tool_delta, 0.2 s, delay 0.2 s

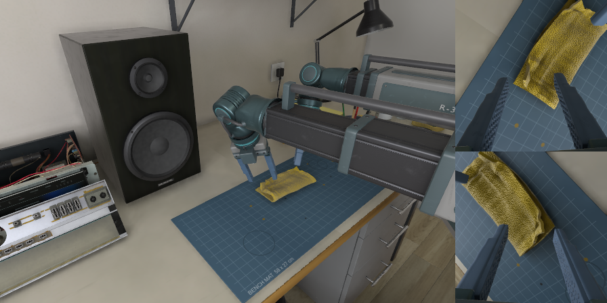R 191 416 671, -19 92 -35, 21 39 90, 54. L 79 417 593, 31 92 24, 94 -25 -24, 54. Camera 471, -1 50 87, 100 3 0

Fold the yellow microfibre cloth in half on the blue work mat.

R504484462500500500500 L513511462500500500500
